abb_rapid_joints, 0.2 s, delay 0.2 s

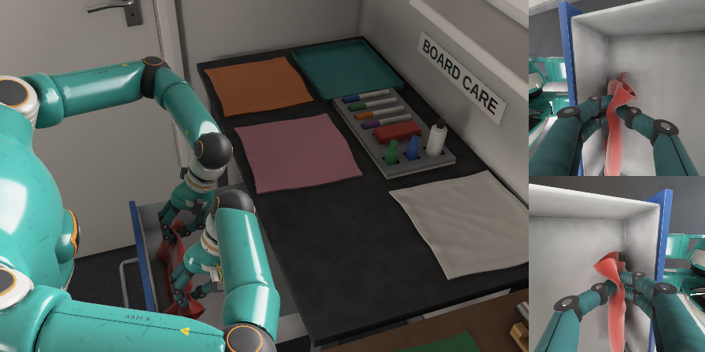R joints 102 52 -76 112 106 -87 -100, 349 -81 766, -43 0 -90, -90 -1 43, 1, tips 0 -8 143, 12 9 145, -12 10 145. L joints 95 51 -68 111 -77 94 82, 353 84 765, -43 0 -90, 90 0 -43, 0, tips 0 7 142, 12 -9 145, -12 -9 145. Torso joints 356. Base. Camera 323 -682 1622, 21 70 -68, 95 -30 -1
T_ROB_R: MoveAbsJ [101.9,52.3,-76.5,112.3,106.2,-87.1,-99.7], vmax, fine, tool0;
T_ROB_R: g_MoveTo 0.9;
T_ROB_R: Set_thumb [0.0,-8.1,142.6];
T_ROB_R: Set_index [11.5,9.4,145.3];
T_ROB_R: Set_middle [-11.5,10.5,145.5];
T_ROB_L: MoveAbsJ [95.1,50.7,-67.9,111.4,-77.1,93.6,81.8], vmax, fine, tool0;
T_ROB_L: g_MoveTo 0.0;
T_ROB_L: Set_thumb [0.0,6.7,142.5];
T_ROB_L: Set_index [11.5,-9.4,145.3];
T_ROB_L: Set_middle [-11.5,-9.4,145.3];
Set_torso [356.2];
Set_base [0.0,0.0,0.0];

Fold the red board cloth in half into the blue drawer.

T_ROB_R: MoveAbsJ [101.1,51.1,-77.0,108.7,105.1,-87.2,-102.3], vmax, fine, tool0;
T_ROB_R: g_MoveTo 0.0;
T_ROB_R: Set_thumb [0.0,8.5,133.7];
T_ROB_R: Set_index [11.5,-3.9,138.8];
T_ROB_R: Set_middle [-11.5,-4.4,138.9];
T_ROB_L: MoveAbsJ [94.6,49.7,-68.6,107.8,-78.4,93.6,79.0], vmax, fine, tool0;
T_ROB_L: Set_thumb [0.0,-7.8,134.2];
T_ROB_L: Set_index [11.5,5.5,138.3];
T_ROB_L: Set_middle [-11.5,5.6,138.2];
Set_base [0.3,0.0,0.0];
